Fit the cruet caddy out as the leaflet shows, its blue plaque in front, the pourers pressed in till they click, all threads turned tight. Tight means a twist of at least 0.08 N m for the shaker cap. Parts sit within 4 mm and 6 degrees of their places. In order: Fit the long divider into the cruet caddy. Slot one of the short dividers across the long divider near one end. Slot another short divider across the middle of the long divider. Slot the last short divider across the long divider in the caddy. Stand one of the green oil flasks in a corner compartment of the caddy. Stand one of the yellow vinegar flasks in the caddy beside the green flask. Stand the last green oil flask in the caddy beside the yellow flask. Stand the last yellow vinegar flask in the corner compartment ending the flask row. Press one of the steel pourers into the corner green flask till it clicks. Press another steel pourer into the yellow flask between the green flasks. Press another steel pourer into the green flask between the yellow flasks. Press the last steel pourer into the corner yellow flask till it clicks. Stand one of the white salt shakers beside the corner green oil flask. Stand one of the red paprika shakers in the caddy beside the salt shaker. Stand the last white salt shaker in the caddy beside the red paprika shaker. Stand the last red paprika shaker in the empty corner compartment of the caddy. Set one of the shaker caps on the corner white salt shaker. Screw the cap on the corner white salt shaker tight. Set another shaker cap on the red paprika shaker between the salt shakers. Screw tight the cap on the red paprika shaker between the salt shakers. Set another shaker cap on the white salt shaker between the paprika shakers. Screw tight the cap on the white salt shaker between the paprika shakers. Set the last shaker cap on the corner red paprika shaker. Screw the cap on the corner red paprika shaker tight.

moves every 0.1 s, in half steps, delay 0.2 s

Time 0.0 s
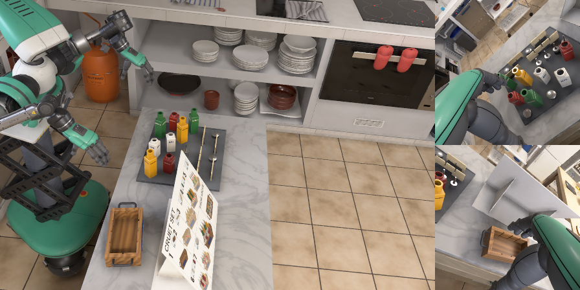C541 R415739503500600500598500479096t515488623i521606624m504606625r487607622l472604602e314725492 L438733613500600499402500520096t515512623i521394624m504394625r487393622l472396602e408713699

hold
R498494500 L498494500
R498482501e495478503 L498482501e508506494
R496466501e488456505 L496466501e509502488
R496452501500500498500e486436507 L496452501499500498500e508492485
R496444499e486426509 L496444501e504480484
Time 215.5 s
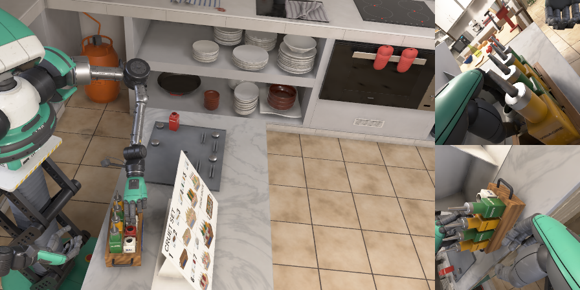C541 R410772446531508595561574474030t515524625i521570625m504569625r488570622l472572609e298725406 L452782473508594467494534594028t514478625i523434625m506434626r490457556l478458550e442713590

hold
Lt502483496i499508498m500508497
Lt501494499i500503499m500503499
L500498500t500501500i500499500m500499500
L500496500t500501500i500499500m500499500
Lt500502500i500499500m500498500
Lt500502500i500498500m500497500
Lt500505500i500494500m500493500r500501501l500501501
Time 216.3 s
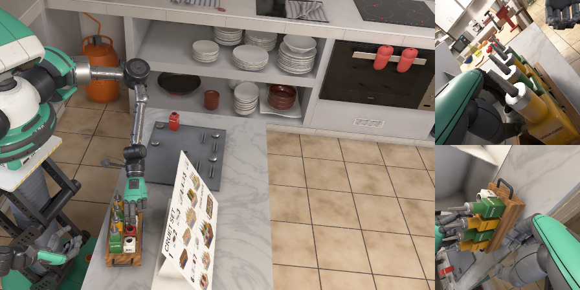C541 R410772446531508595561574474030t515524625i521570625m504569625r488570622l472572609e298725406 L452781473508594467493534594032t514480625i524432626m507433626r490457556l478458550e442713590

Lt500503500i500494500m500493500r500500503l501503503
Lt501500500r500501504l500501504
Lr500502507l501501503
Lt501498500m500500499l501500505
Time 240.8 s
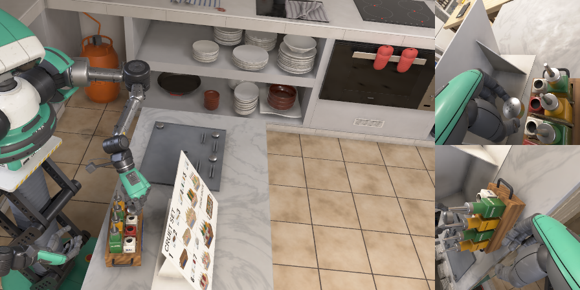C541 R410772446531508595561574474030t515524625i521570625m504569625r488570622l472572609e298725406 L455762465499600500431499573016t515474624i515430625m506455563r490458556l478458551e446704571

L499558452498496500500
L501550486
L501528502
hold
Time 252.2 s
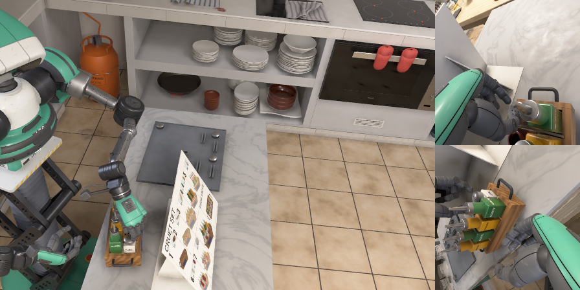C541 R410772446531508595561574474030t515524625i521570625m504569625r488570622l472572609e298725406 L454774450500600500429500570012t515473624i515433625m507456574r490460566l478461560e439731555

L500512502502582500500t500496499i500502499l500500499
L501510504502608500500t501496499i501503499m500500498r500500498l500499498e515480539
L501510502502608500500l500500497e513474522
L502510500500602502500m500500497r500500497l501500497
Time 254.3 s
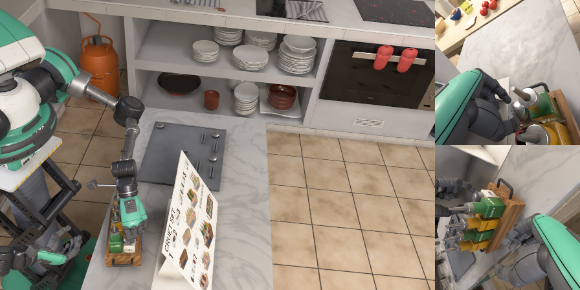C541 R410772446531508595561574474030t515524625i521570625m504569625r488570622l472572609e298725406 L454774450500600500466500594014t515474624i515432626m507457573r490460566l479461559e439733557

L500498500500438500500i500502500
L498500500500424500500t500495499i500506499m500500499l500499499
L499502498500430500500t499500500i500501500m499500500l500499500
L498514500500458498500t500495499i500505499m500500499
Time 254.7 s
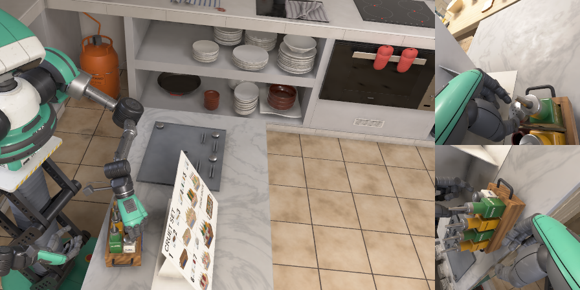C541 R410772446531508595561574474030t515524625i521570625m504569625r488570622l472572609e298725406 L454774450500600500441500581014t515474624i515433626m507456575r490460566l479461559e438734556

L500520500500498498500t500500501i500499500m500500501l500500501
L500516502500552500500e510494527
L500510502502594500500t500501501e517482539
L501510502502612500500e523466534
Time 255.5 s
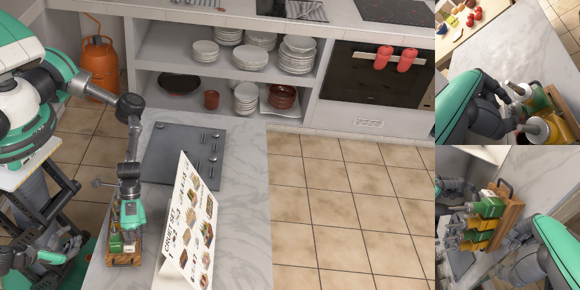C541 R410772446531508595561574474030t515524625i521570625m504569625r488570622l472572609e298725406 L453776450500600501490499599011t516471624i515434625m506456575r490460566l478461560e440730557

Li499500500
Li499501501
Lt499500500
hold
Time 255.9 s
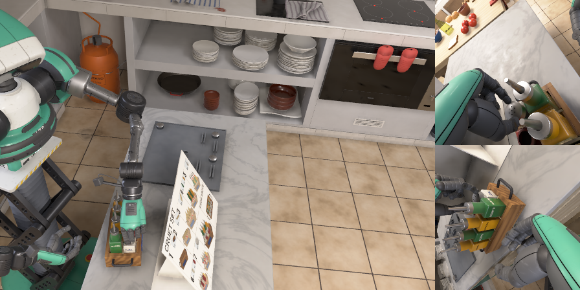C541 R410772446531508595561574474030t515524625i521570625m504569625r488570622l472572609e298725406 L453776450501600501489499599012t515473624i515434625m506456574r490460566l478461560e441728557

L502500500t500502501i500499500
L502492500t500502500
L504484501500492502500i500498499e500502500
L502484500500456502500t501500500e494518501
L502494500500418500500t501497500i500501500e489524493
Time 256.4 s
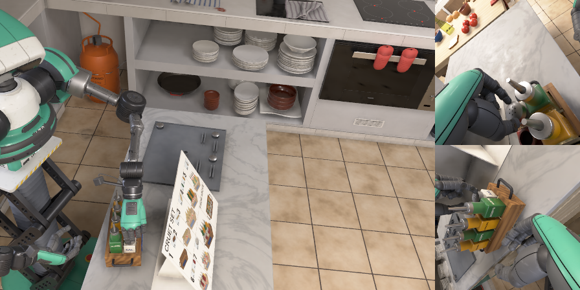C541 R410772446531508595561574474030t515524625i521570625m504569625r488570622l472572609e298725406 L454775450500600501489500599014t514474625i515433626m506456574r490460566l478461560e441728557

L498498500500394498500
L499500498500396498500
L499510498499430498500
L500518498500476498500
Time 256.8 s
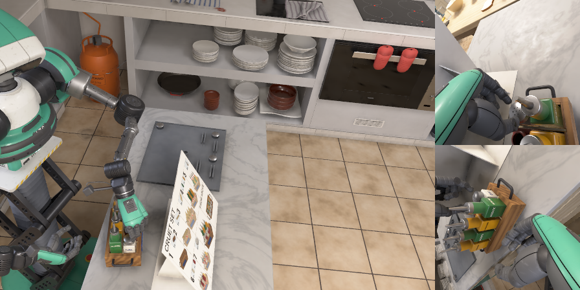C541 R410772446531508595561574474030t515524625i521570625m504569625r488570622l472572609e298725406 L454774450499600500439499579012t515472625i515434626m506456574r490460566l478461560e440731556

L501518502502540499500
L500510502502588500500e515486539
L501508504500608500500e520472538
L501506502500608502500e521454517
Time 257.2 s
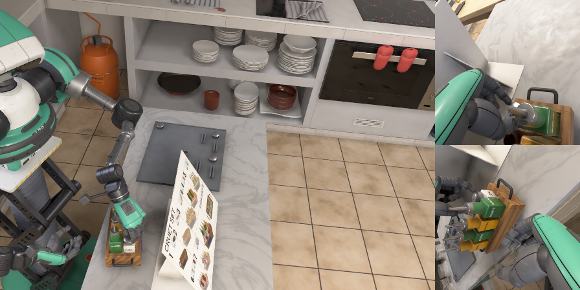C541 R410772445531508595562574474030t515524625i521570625m504569625r488570622l472572609e298725406 L454776450500600501437499577011t516471624i515434626m506456574r490460566l478461560e438733553

L503506503500604502500t499501500e513458497
L504506501498600501500i500502499
L500502500498590501500t498503500i500501499
L500492502498558501500
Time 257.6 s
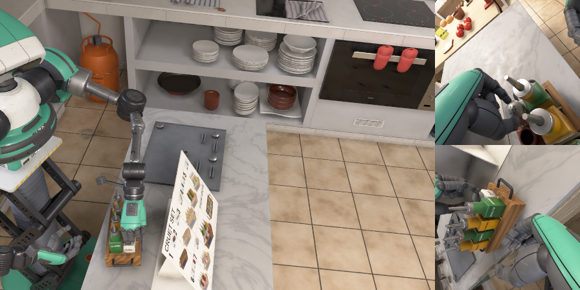C541 R410772446531508595561574474030t515524625i521570625m504569625r488570622l472572609e298725406 L454776450500600501504499600012t516472624i515433626m506456574r490460566l478461560e442725556

L500482502500516502500
L502484500500464500500
L500492500500426500500t501500500i500499500
L498500501500406500500e505508538
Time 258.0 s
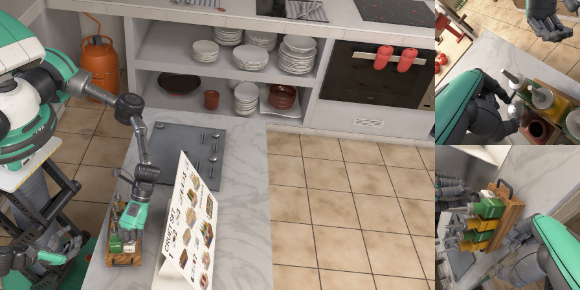C541 R410772445531508595561574474030t515524625i521570625m504569625r488570622l472572609e298725406 L454774450500600500533500595014t514474624i515434625m507456574r490460566l478461560e441725551

L498498500500398500500t501499500e489542518
L499498498500392500500e480554491
L501498496500384498500t501494499i501505499r500500499l500500499
L501500496499396498500t500499500i500499500r499500500l501500500
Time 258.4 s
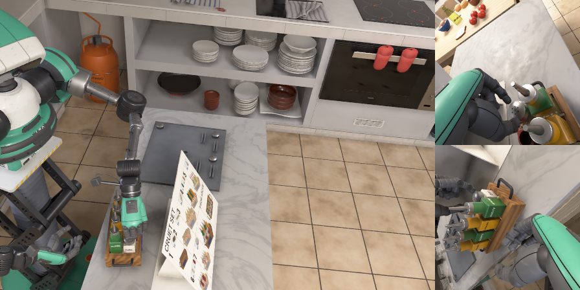C541 R410772446531508595561574474030t515524625i521570625m504569625r488570622l472572609e298725406 L454774450499600501470499595014t515474624i515433625m506456574r490460566l478461560e441727558

L500512498499438498500t500494499i500505499m500500499r500500499l501500499
L500520502500494498500t499501501i499498501m500500501r500500501l501500500
L499518504502556499500t500498500i500501500m499500500
L499512504504598501500t500502501i500499501m500500501
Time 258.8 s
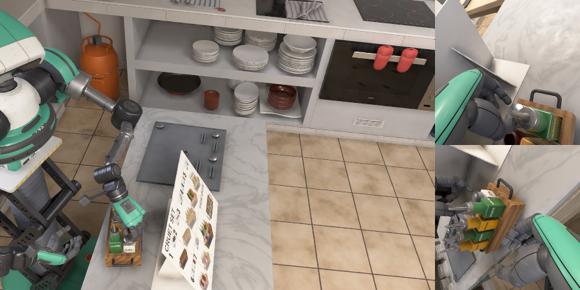C541 R410772445531508595561574474030t515524625i521570625m504569625r488570622l472572609e298725406 L454775450500600499424500565008t515470624i515436624m507456573r490460565l479461559e438733552

L501510502502612500500t500503500e520464529
L504508501500610502500e522446509
L504508501500604502500t499503500e511462488
L504506501500600502500e496492464
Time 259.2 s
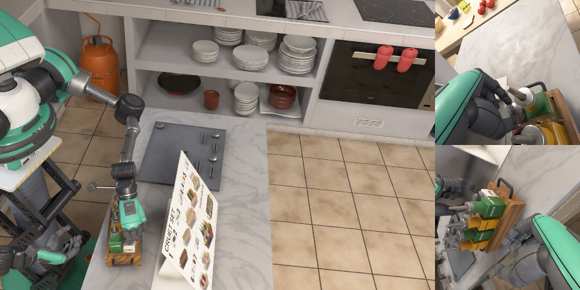C541 R410772446531508595561574474030t515524625i521570625m504569625r488570622l472572609e298725406 L453776450501600501476499597010t516471624i515435625m507456574r490460566l479461559e440731557

L500498502499580504500t499503501i500498500
L498488501499544504500t499503501i500497500
L498484501500494502500t500501500
L502486500500446500500
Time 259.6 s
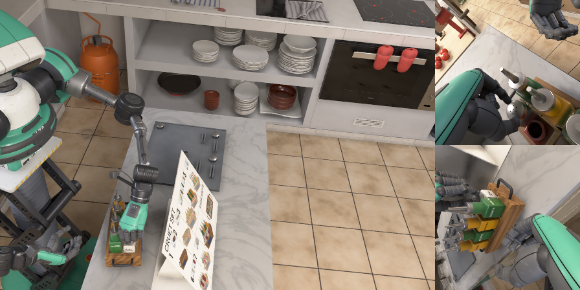C541 R410772445531508595561574474030t515524625i521570625m504569625r488570622l472572609e298725406 L454776450500600501534499594014t515474625i515433626m507456574r490460566l479461559e441726552

L500494502500416500500t500499500i500501500
L498498501500402500500t500499500i500501500e497526530
L499498498499396498500t500498500i500501500e482556508
L501500496499388498500t500496499i500503499
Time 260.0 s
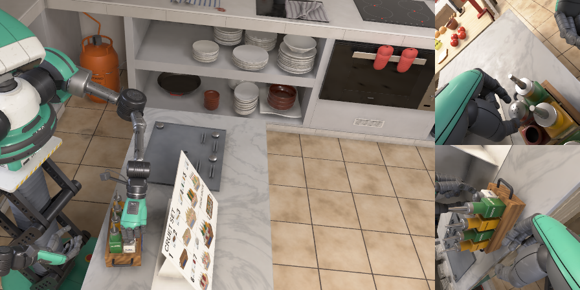C541 R410772446531508595561574474030t515524625i521570625m504569625r488570622l472572609e298725406 L454774450500600501498499600015t515474625i515432626m507456574r490460566l479461559e442724556

L501498496499384498500t500499500i500501500
L500506498500412500500t500497499i500503499
L498518500500456500500t501494499i501506499m500500498r500500498l500500499
L500522502502520500500t501490498i501510498m500500497r500500497l500500497
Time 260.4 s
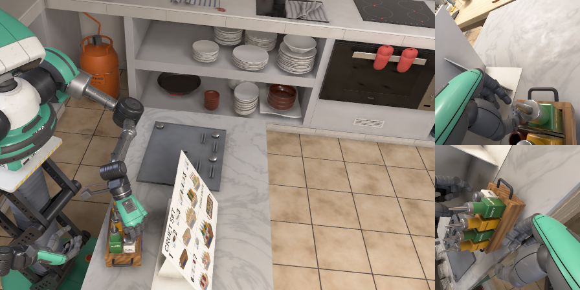C541 R410772446531508595561574474030t515524625i521570625m504569625r488570622l472572609e298725406 L454774450500600499430500571012t515472624i515434625m507456574r490460566l479461559e439733555

L500514502502578500500i501507498m500500497r500500497
L503510505502608500500t500503501i499495501m500500502r500500502l500500501e517480541
L501512502500612500500t500505501i499494501m500500502r500500502e521458524
L503512503500606502500t499506501i499494502r500500502e518452502
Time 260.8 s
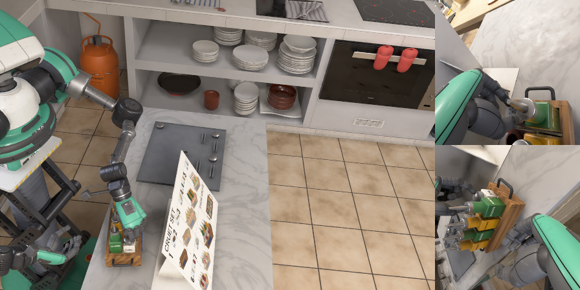C541 R409772446531508595562574474030t515524625i521570625m504569625r488570622l472572609e298725406 L453776450500600500448500585005t516468624i516439624m507456572r490460563l479461557e438734554

L504508501500602502500l500500501e506474477
L502504500500596502500t498505501i499496501e492498457
L498494501498566501500
L498484501500528502500t499502500
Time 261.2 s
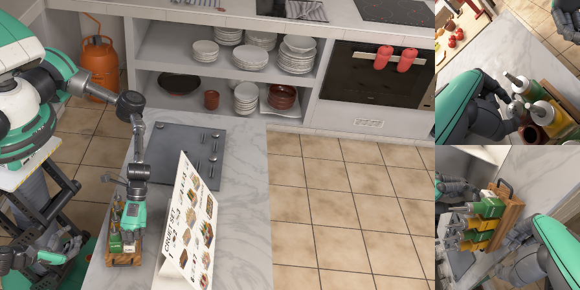C541 R410772446531508595561574474030t515524625i521570625m504569625r488570622l472572609e298725406 L454776450501600501516499599014t515474625i515433626m507456574r490460566l479461559e441726555

L500484500500474502500t500499500
L502490500500432500500t501498499i501501499
L500498502500408500500i501502499e507506541
L498498500500400500500e491538522
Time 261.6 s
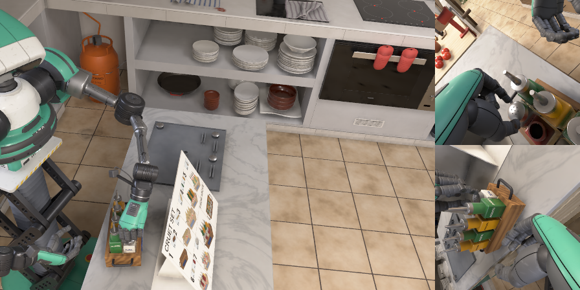C541 R410772445531508595561574474030t515524625i521570625m504569625r488570622l472572609e298725406 L454774450500600501523499597017t514476625i514431626m507456574r490460566l479461559e441726552

L499498498498394500500e479556501
L501498496499386498500t500495499i500505499
L500500498500390498500t500498500i500502500
L500510498500428498500t500496499i500503499
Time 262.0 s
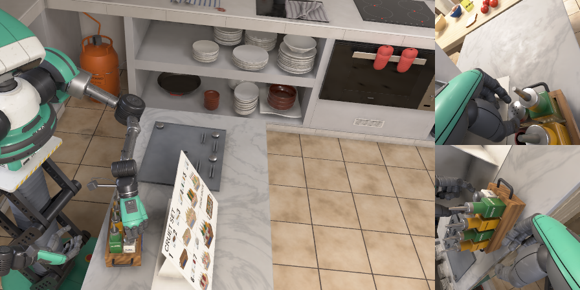C541 R410772446531508595561574474030t515524625i521570625m504569625r488570622l472572609e298725406 L454774450499600500456500590014t515474624i515433625m507456574r490460566l479461559e440731557

L498520500500480498500t500491498i501509498m500500497r500500498l500500498
L500518502502546500500t500499500i500501500m499500500r499500500l501500500
L499510504502592500500t500497500i500503500m499500499r500500499l500500499
L503512503502610500500t501498500m500500498r500499498l500500498e519472533
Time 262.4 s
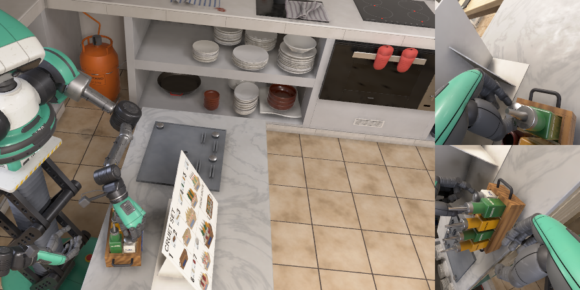C541 R410772445531508595562574474030t515524625i521570625m504569625r488570622l472572609e298725406 L454776450500600499426500568006t515469623i516440624m507456572r490460565l479461559e437735552

L501512502501610502500m500500497r500500497e523450514
L503512503501606502500t499500500i500501500m500500497r500500497l501499497e514458491
L503512503500602502500t499501500i500499500m500500497r500500497e499484469
L503506503500586502500
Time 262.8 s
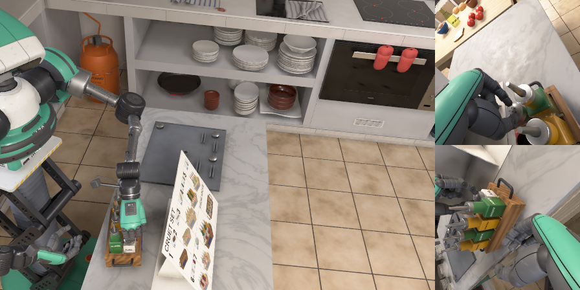C541 R410772446531508595561574474030t515524625i521570625m504569625r488570622l472572609e298725406 L453776450500600501490499599006t516468623i515438624m506456570r490460563l478461557e440729557

L501496504500550502500t499503500i500497500m500500501r500500501l500500501
L501488502500504502500t499504501i500496501r500501503
L500488502500454500500t499504501i499496501m500500502l500500503
L500494502500418500500m500500502r500500502l500500502e507506541
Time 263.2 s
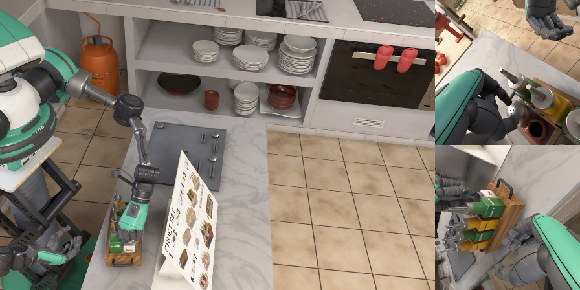C541 R410772445531508595561574474030t515524625i521570625m504569625r488570622l472572609e298725406 L454776450501600500536499593009t516470623i516436625m506456569r490460562l479460556e440727551

L496498501500398500500m500500502r500500502e493538531
L499498498500392500500t500499500i500502500m500500504r500499502l500501502e480556507
L501498496500386500500m500500502r500500502
L503496497499382498500m500500502
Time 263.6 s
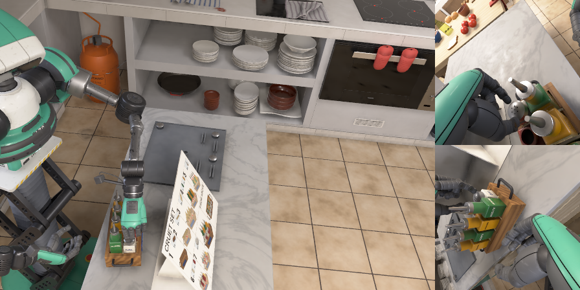C541 R410772446531508595561574474030t515524625i521570625m504569625r488570622l472572609e298725406 L454775450500600501481499598014t515473624i515433626m506456571r490460565l479460558e441729557

L500504498499410498500t500499500
L498518500
L500522502502522500500
L500512502502576500500
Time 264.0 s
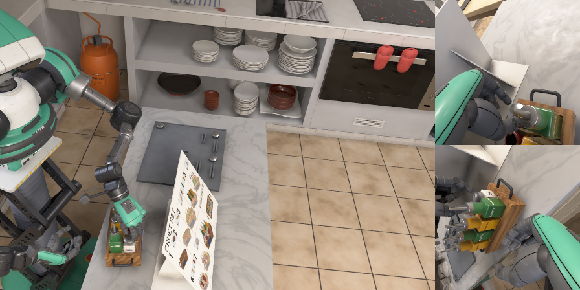C541 R410772445531508595561574474030t515524625i521570625m504569625r488570622l472572609e298725406 L454775450499600499424500565011t515472624i515435626m507457574r490460566l478461560e437736552

L501508502502606500500e518478537
L501508502500612500500e525454523
L501508502500608502500e522448501
L503506503500602502500e507470479
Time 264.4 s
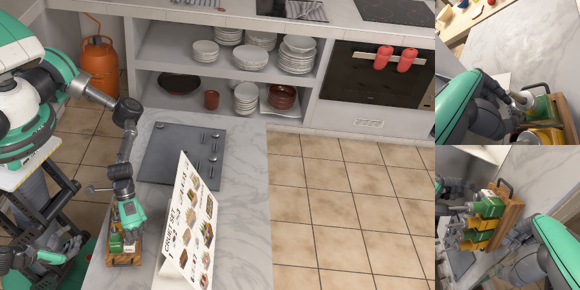C541 R410772446531508595561574474030t515524625i521570625m504569625r488570622l472572609e298725406 L453777450500600501465499594011t516471624i515434626m507456574r490460566l478461560e438734556

L502506500500596502500
L502506500498566501500
Lt498500500i500502499
L501504502500508502500
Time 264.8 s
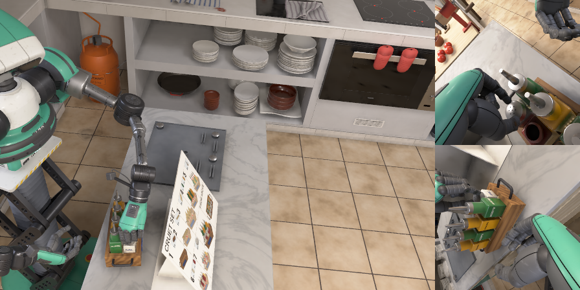C541 R410772446531508595561574474030t515524625i521570625m504569625r488570622l472572609e298725406 L454777450501600501531499595012t516472624i515434626m507456574r490460566l478461560e440728553

hold
hold
Lt500495499i501505499m500500499r500499499l500500499
L502500500t500497499i500503499r500500499
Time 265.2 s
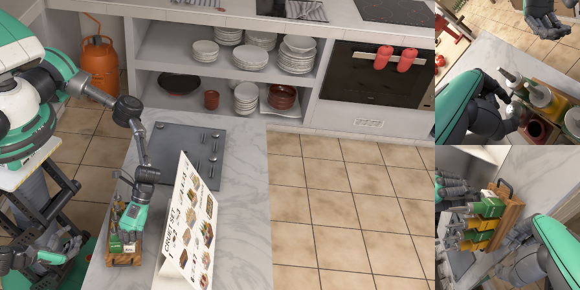C541 R410772446531508595561574474030t515524625i521570625m504569625r488570622l472572609e298725406 L454777450500600500537500593012t515472624i515433625m507456574r490460566l478461560e439728550

L502488500500500500500t499500500i500501500m500500501r500501500l500500501
L502484500500482500500t500501500i500499500m500500501r500500501l500500501
L502486499500446500500r500500501
L500496500500418500500t500502500e508506543
L498496500498426500500e499520531
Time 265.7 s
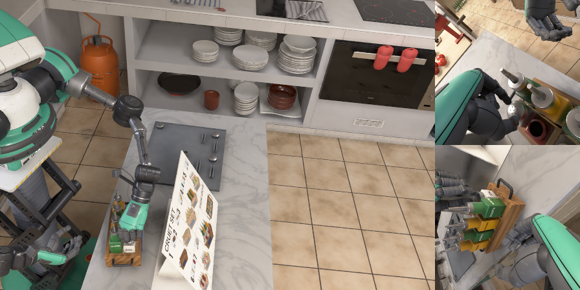C541 R410772446531508595561574474030t515524625i521570625m504569625r488570622l472572609e298725406 L454775450500600500533500594011t515471624i515434625m507456574r490461566l478461560e440727551

L496498499498446500500e492530515
L500496498500458500500e489528503
L500500500500462500500e488530499
L500500500500464500500l501500500
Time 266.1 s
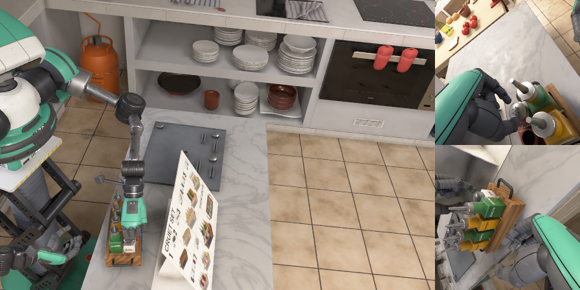C541 R410772446531508595561574474030t515524625i521570625m504569625r488570622l472572609e298725406 L454774450500600500487500599013t515473624i515433625m507456575r490460566l478461560e440730557

L500502500500464498500
L500500500502446499500t500499500
L498500500502414500500t501493499i501506499m500500498r500499498l500500499
L498504500500414500500t500499500i500501500m499500500r500499500
